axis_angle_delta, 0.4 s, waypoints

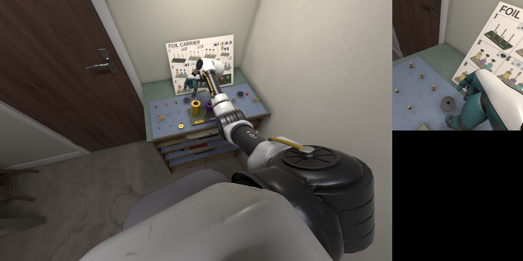R 635 -259 96, -8 37 -93, 98 19 0, 36, tips 15 11 124, 15 82 125, 7 43 74, -10 40 66, -21 39 60. Base. Camera 59 -33 672, 47 -22 -86, -42 -91 0

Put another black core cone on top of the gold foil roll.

position: 1.3 1.4 -4.3; rotation: -0.01 -0.10 0.99 3.7; gripper: 3.7; thumb: 0.0 -0.1 0.0; index: 0.0 0.0 0.0; middle: 0.0 0.0 -0.1; ring: 0.0 0.0 -0.1; little: 0.0 0.0 0.0
base: 0.0 0.0 0.0
